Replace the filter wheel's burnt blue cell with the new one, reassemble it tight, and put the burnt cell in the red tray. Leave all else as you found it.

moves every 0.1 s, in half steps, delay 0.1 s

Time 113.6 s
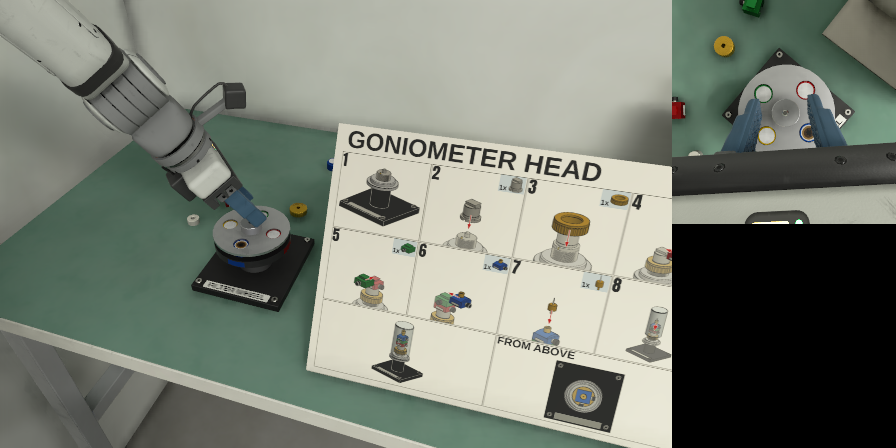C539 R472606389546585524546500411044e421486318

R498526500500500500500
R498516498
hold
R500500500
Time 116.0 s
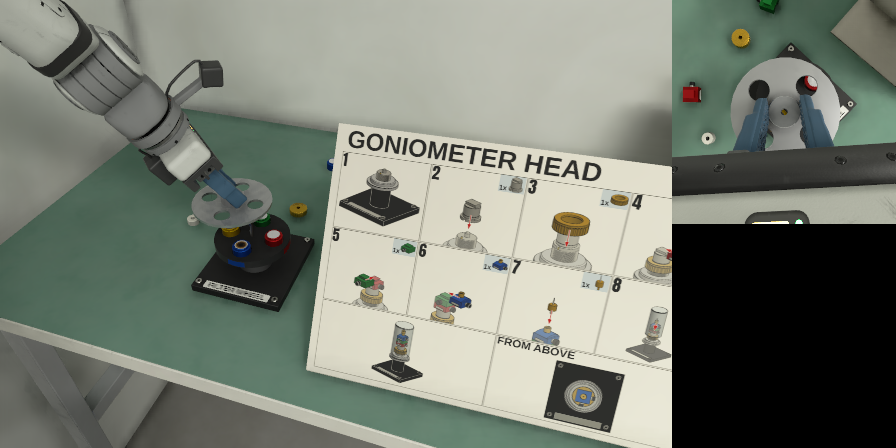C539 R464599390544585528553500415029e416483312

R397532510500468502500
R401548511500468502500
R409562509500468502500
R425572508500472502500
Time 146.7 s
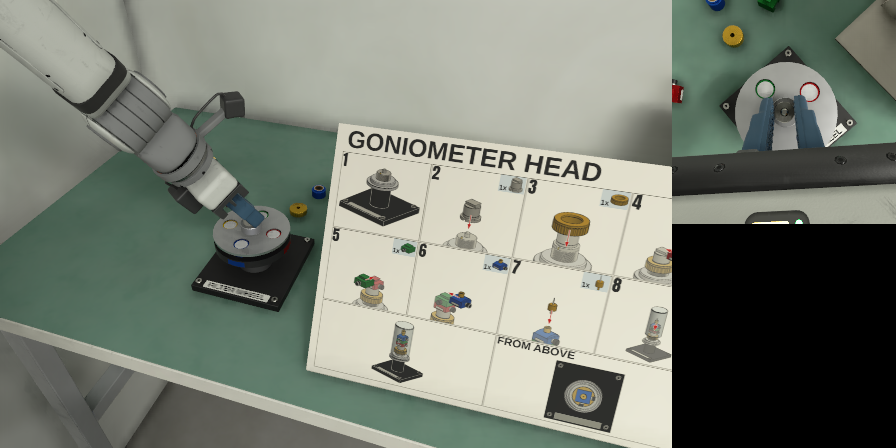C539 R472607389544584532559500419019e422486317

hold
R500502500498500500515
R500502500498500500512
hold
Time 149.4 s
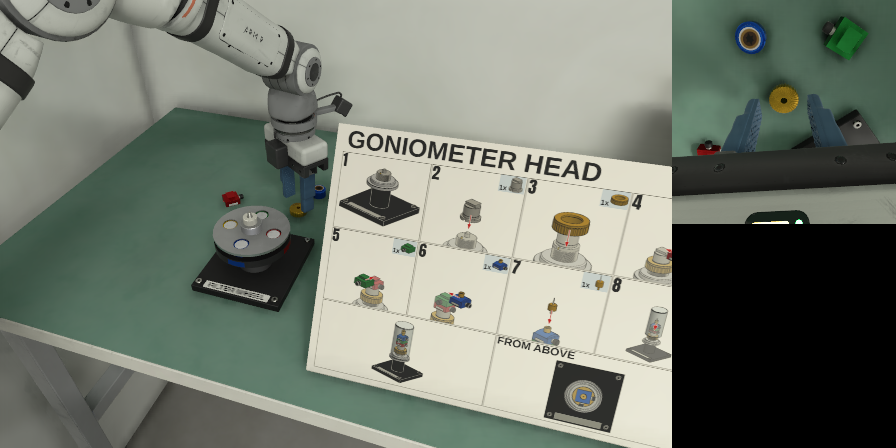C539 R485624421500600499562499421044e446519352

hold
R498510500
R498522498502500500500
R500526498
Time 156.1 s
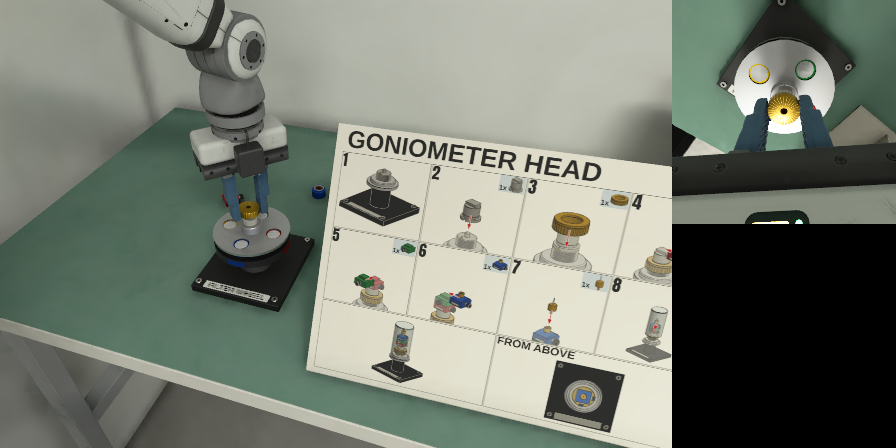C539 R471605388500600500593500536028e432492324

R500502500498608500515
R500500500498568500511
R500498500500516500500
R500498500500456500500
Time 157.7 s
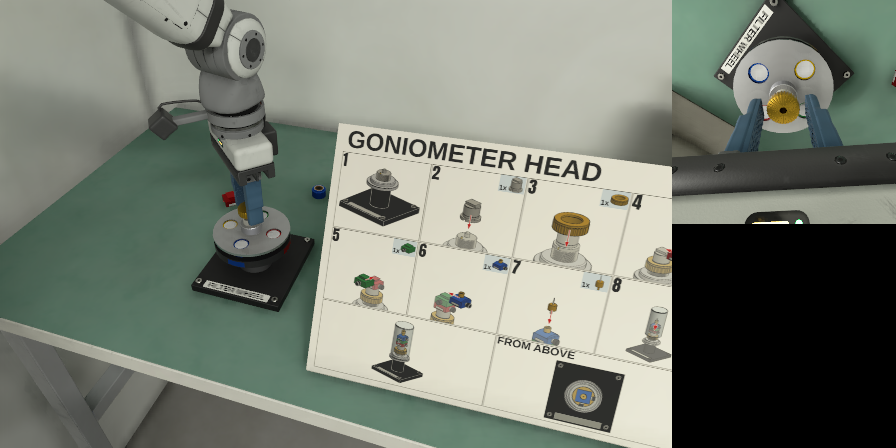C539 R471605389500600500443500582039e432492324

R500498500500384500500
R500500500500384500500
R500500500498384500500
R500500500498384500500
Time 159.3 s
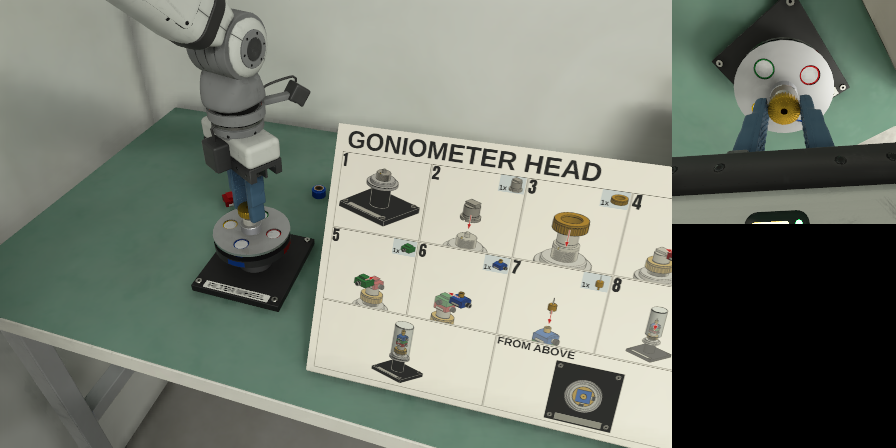C539 R471605389500600499566500425029e432492325

hold
hold
R500500500500548500500
R500500500500598500500
R500500500500616498500
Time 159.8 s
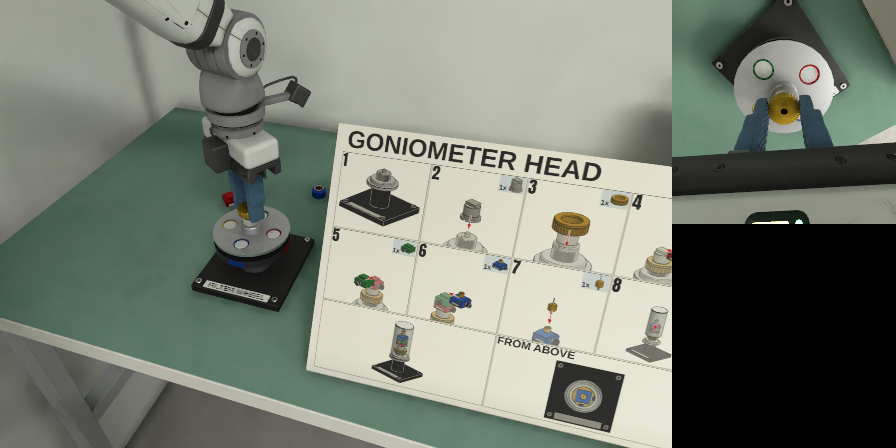C539 R471605389500600500555500417028e432492324

R500500500500616498500
R500500500500616500500
R500500500500616500500
R500500500500616498500
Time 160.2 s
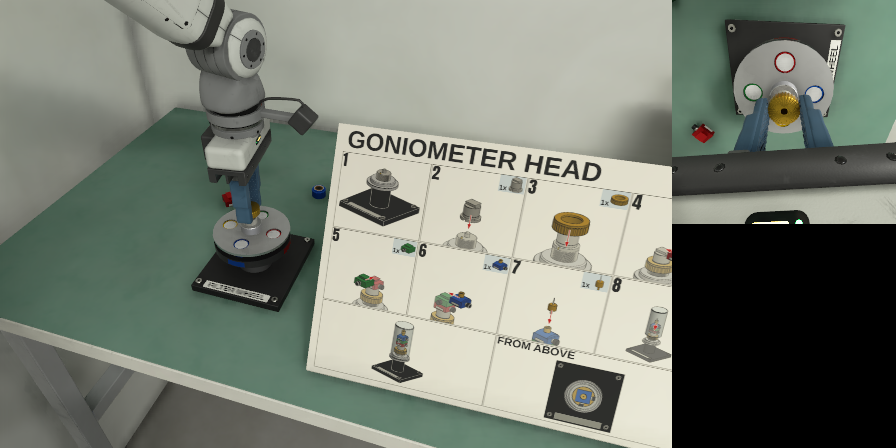C539 R471605388500600500472500404028e432492324

R500500502500616498500
R500500502500616500500
R500500502500616498500
R500500502500616498500
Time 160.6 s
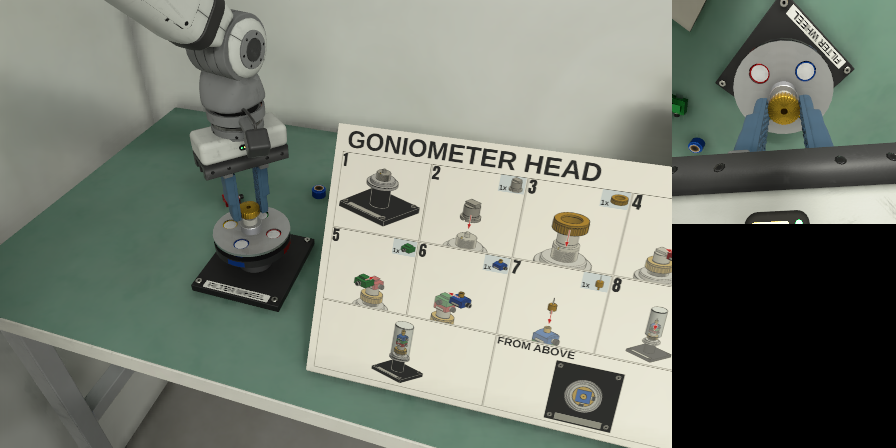C539 R471605388500600499408500460028e432492325

R500500502502616498500
R500500502502616498500
R500500502500616498500
R502500502500616500500
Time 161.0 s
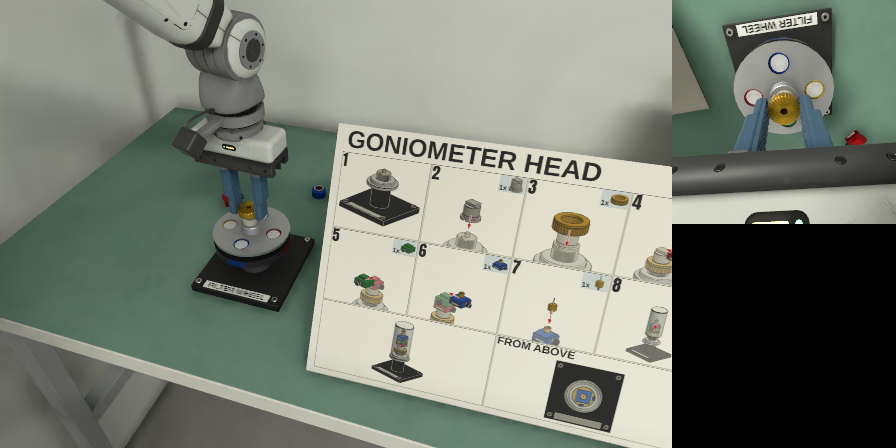C539 R470605388500600500411500545028e432492324

R502500502500616498500
R502500502500616498500
R502500500500616500500
R502500500500616500500
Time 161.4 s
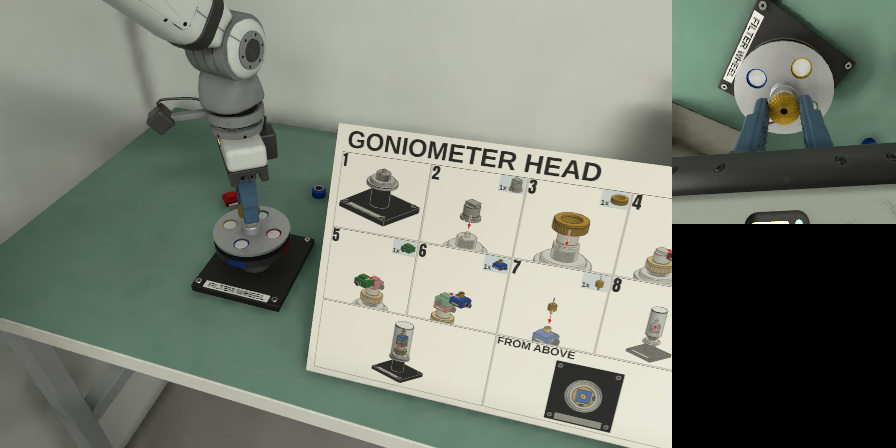C539 R470605388500600500477500597028e432492324

R502500500500616498500
R502500500500616498500
R502500500500616500500
R502500500500616500500
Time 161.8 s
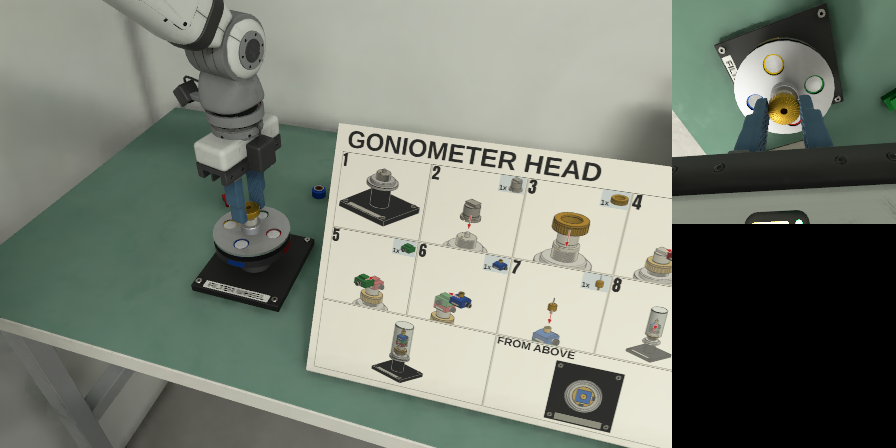C539 R470605389500600500560500580028e432492324

R502500500500616500500
R500500500500618500500
R500500500500610500514
R500500500500568500511
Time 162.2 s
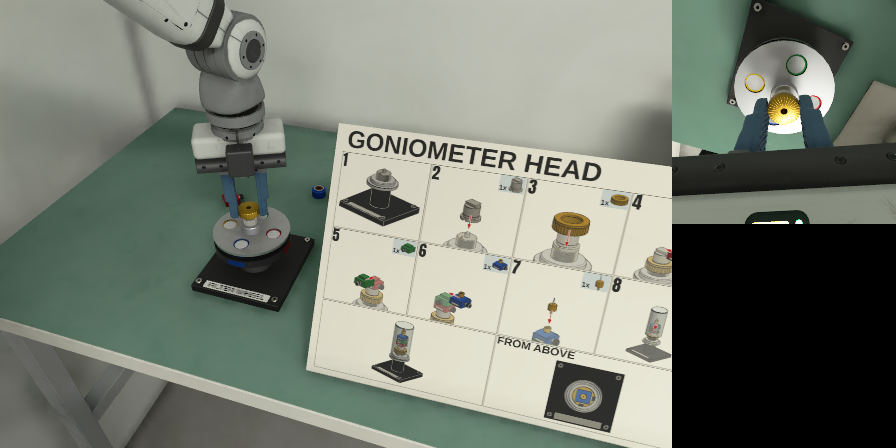C539 R471605389500600500600500504028e432492324

R500500500500516500500
R500500500500454500500
R500498500500406500500
R500498500500388500500
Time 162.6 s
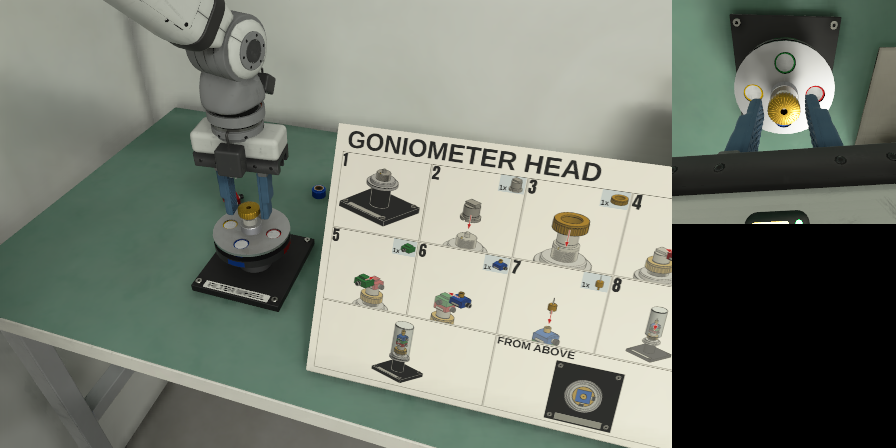C539 R471605389500600500599500489039e432492324

R500500500500384500500
R500500498500384500500
R498500498500384500500
R500500500500384500500
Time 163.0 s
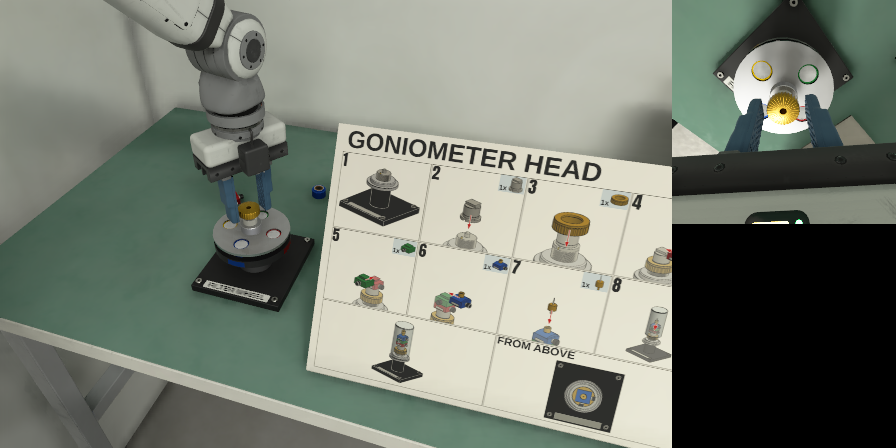C539 R471605389500600500573500568039e432492324

R500500500500384500500
R500500500500384500500
R500498500500384500500
R500498500500384500500
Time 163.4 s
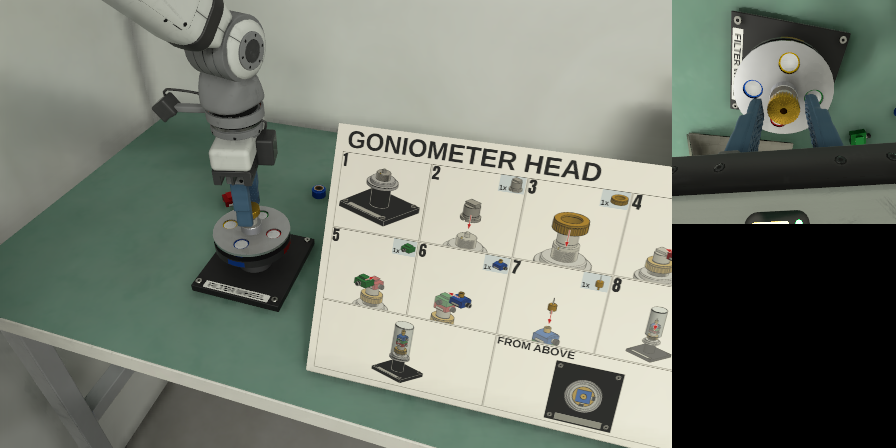C539 R471605389500600500494500600039e431492324

R500500500500384500500
R500500500500384500500
R500500500500384500500
R500500500498384500500
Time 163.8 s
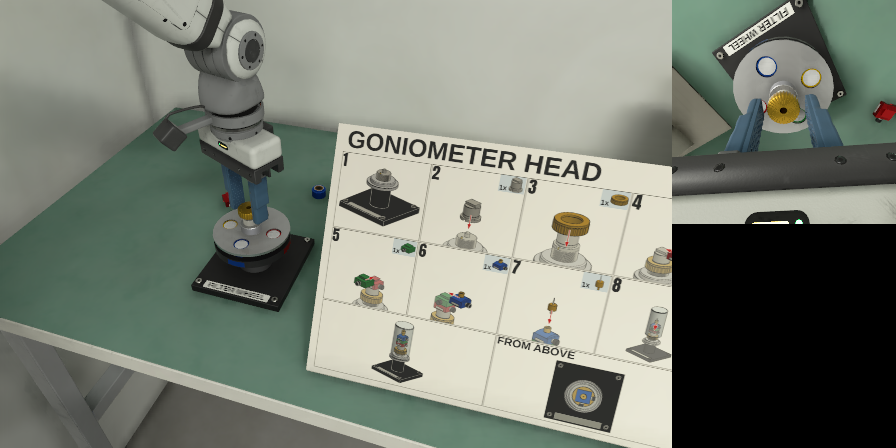C539 R470605389500600501419500559039e431492324

R500500500498384500500
R500500500500384500500
R500500498500384500500
R500498498500384500500
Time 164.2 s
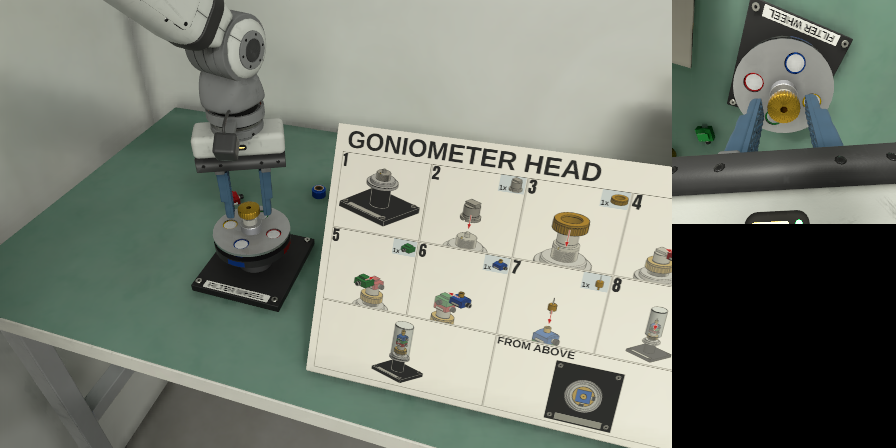C539 R471605389500600500403500476039e432492324

R500498500500384500500
R500500500500384500500
R500500500500384500500
R500500500500384500500
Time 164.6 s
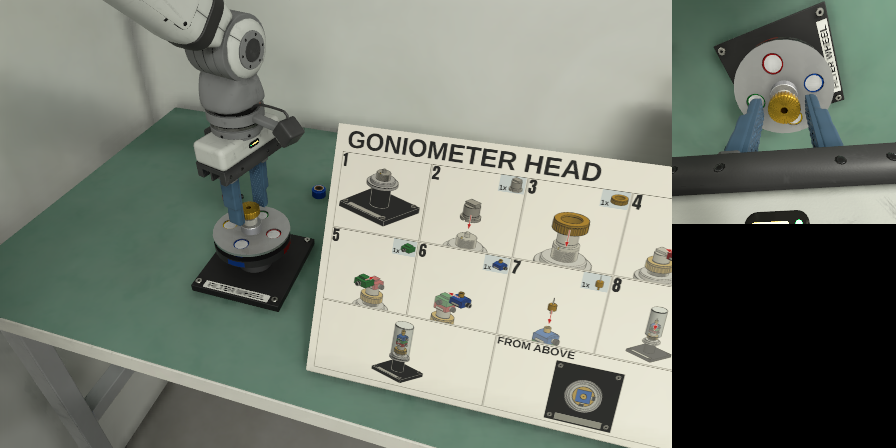C539 R471605388500600500456500410039e431492324

R500500500500384500500
R500500500500384500500
R500500500500392500461
R500500500500432500500
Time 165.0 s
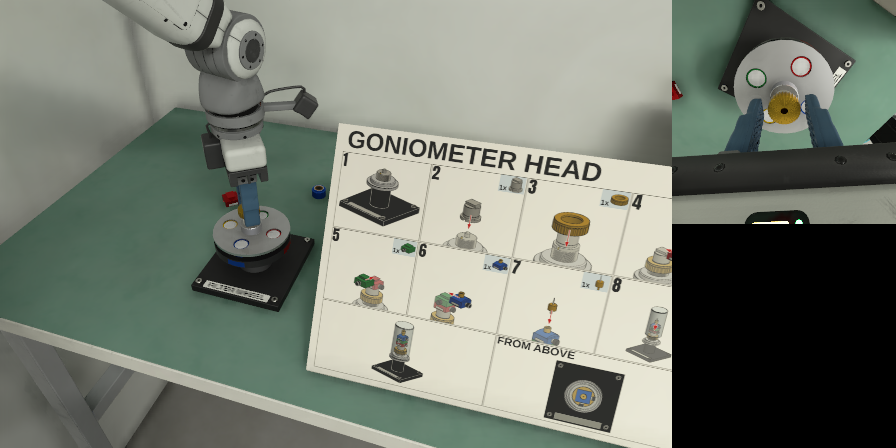C539 R471605389500600500541500409039e432492324

R500500500500476500500
hold
hold
hold
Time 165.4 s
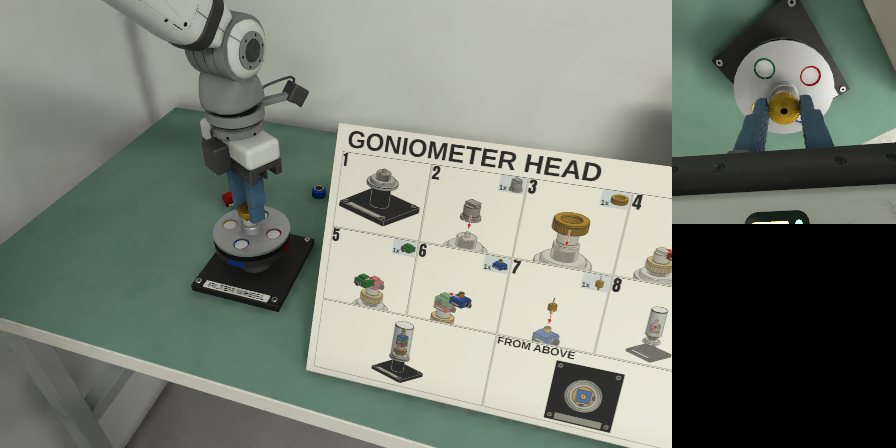C539 R471605388500600500567500425029e432492324

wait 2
R500498500500548500500
R500498500500598500500
R500498500500614500500
R500498500500616500500
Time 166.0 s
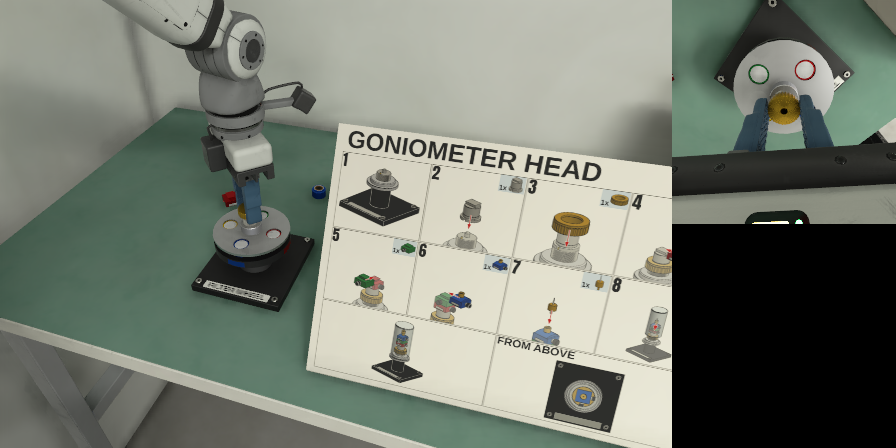C539 R471605388500600500536500407029e432492324

R500498500500616500500
R500498500500616500500
R500500500500616500500
R500500500500616500500
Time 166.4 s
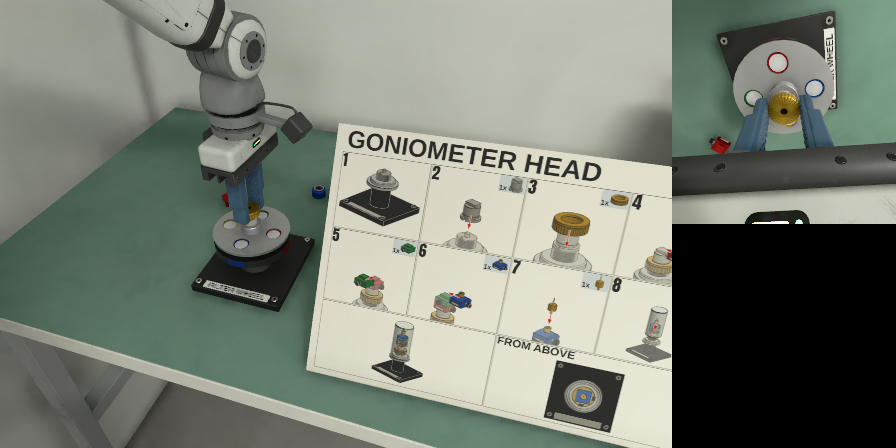C539 R471605388500600500452500412029e432492324

R500500502500616500500
R500500502500616500500
R500500502500616498500
R500500502500616498500
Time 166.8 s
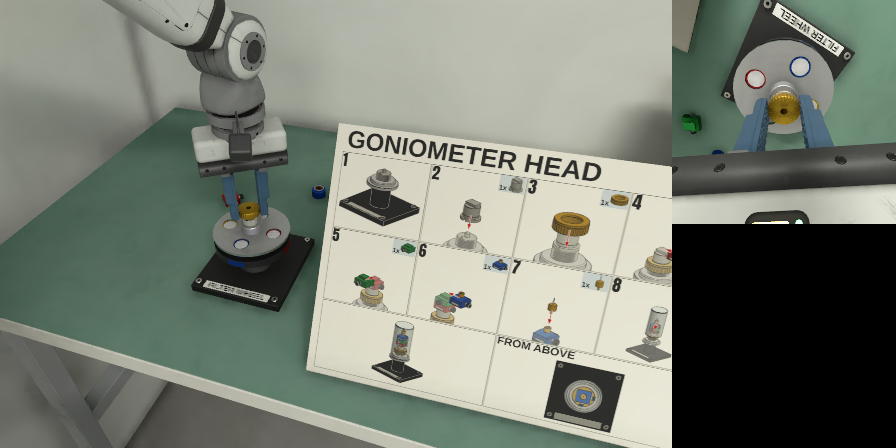C539 R471605388500600500402500481029e432492324

R500500502500616500500
R500500502500616500500
R500500502500616500500
R500500502500616500500
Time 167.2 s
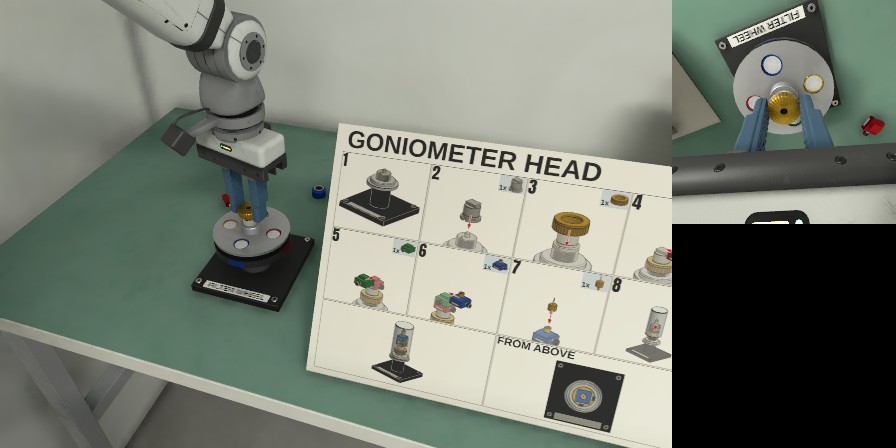C539 R470605388500600500430499571029e432492324

R500500500500616500500
R500500500500616500500
R500500500498616500500
R500500500498616500500
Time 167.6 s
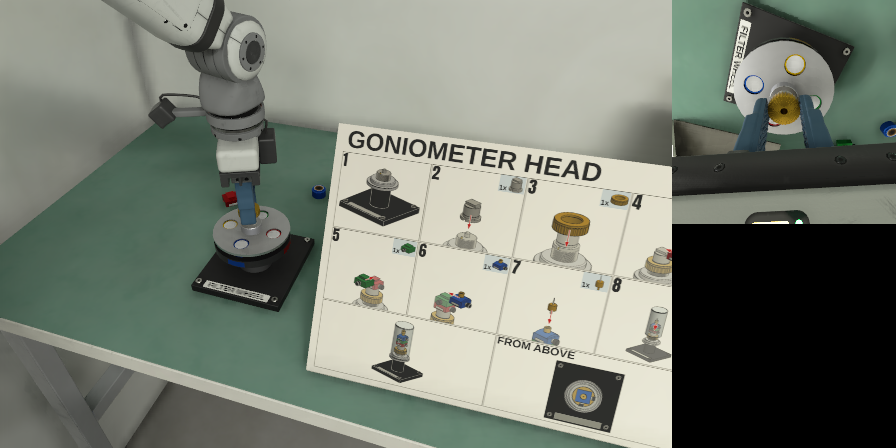C539 R470605388500600501499499600029e432492324

R500500500500616500500
R500500500500616500500
R500500500498616500500
R500500500500618500500
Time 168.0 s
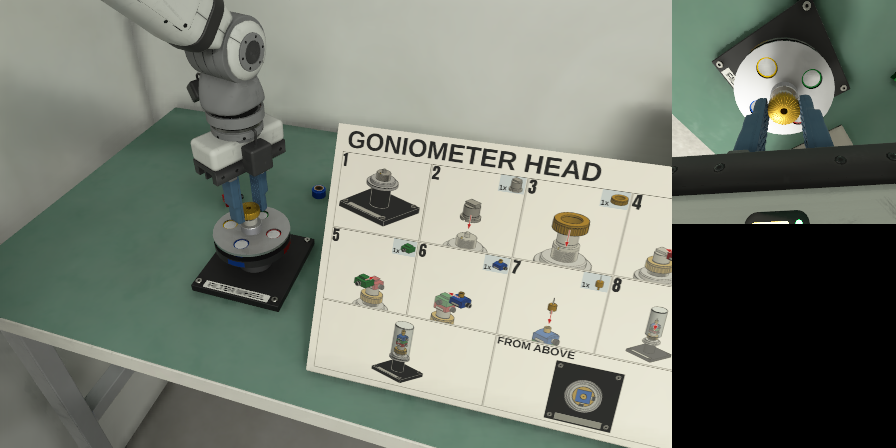C539 R470605389500600501576500565029e432492324

R500500500500618500500
R500500500500608500514
R500500500500566500510
R500498500500516500500
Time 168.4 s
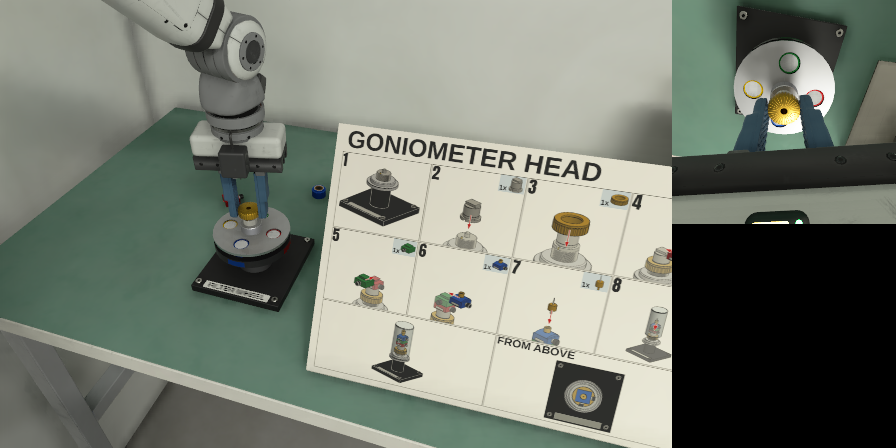C539 R471605389500600500599500485029e432492324

R500498500500456500500
R500498500500408500500
R498500500500386502500
R498500500500384502500
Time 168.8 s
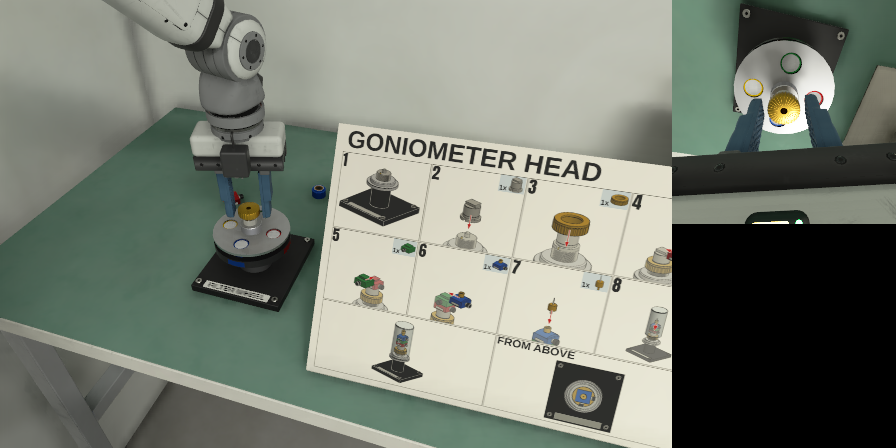C539 R471605389500600500600500510039e432492324

R500500500500384500500
R500500498500384500500
R500500498500384500500
R500500500500384500500
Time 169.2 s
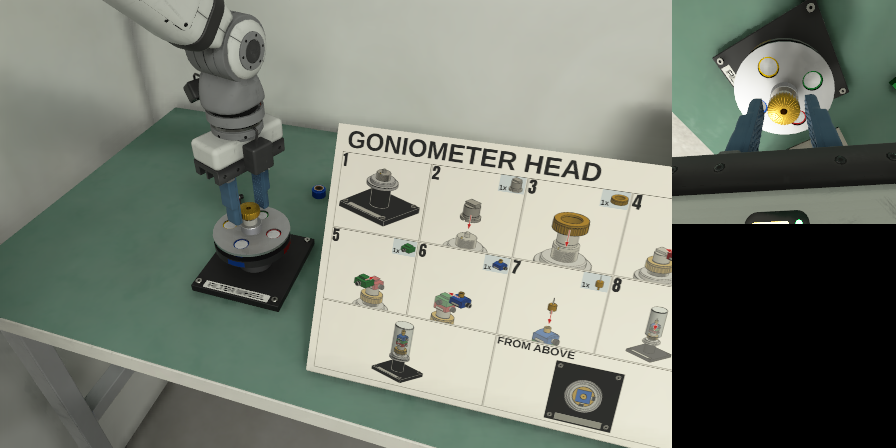C539 R470605389500600500556500583039e432492325

R500498500500384500500
R500498500500384502500
R500500500500384502500
R500500500500384500500
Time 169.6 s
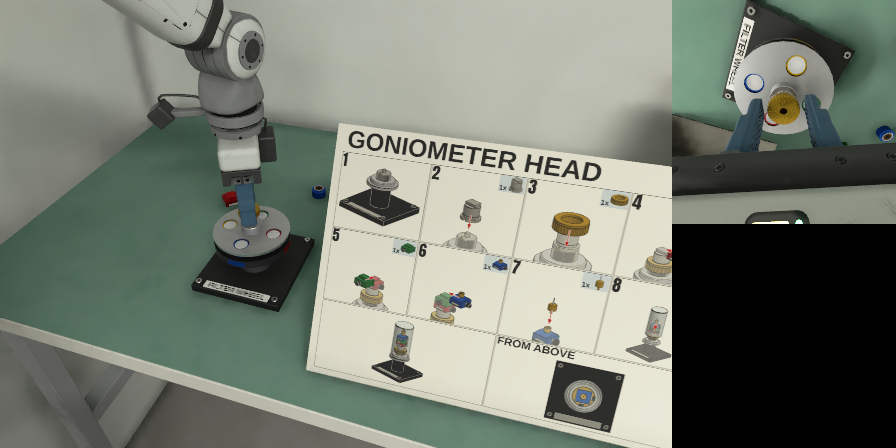C539 R470605388500600500472500596039e432492324

R500500500500384500500
R500500500500384500500
R500500500500384500500
R500500500500384500500
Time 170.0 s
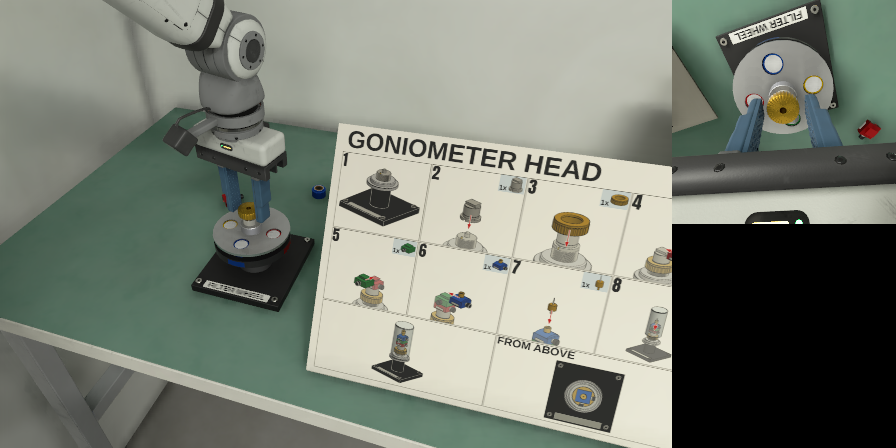C539 R470605389500600500408500540039e432492325

R500498500500384502500
R500500500500384502500
R500500498502384500500
R500500498502384500500
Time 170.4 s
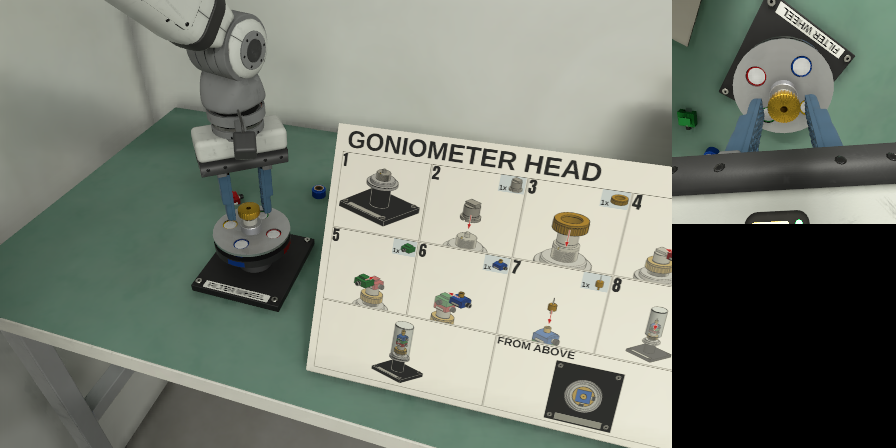C539 R470605389499600500411499455039e432492325

R500498500500384500500
R500500502500384500500
R500500500500384500500
R500500498500384500500
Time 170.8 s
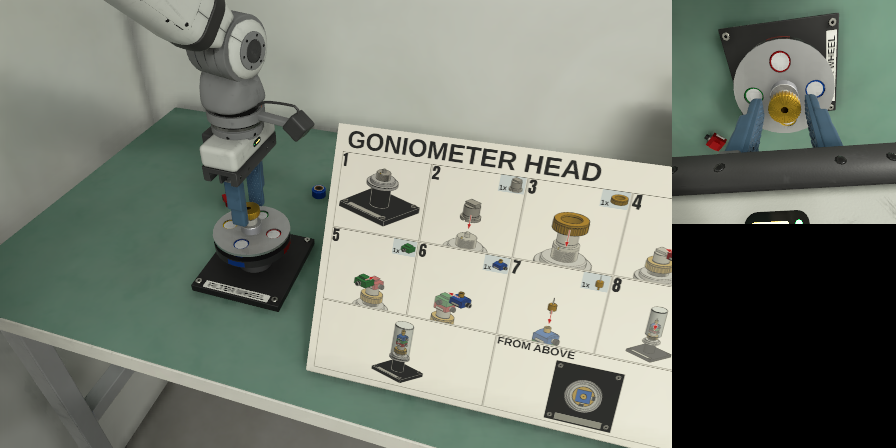C539 R470605389500600500477500403039e432492325

R500500500502384500500
R500500500502392500461
R500498500500432500500
hold
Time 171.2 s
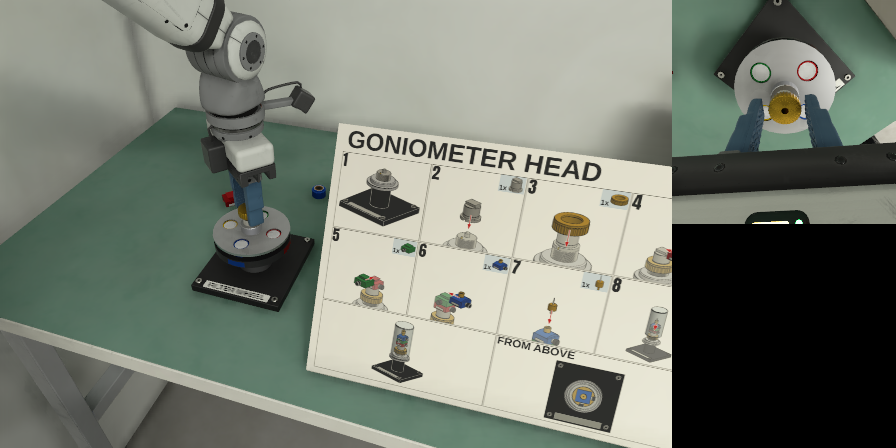C539 R470605389500600500559500419037e432492324

hold
hold
hold
R500500500500550500500
R500500500500598500500
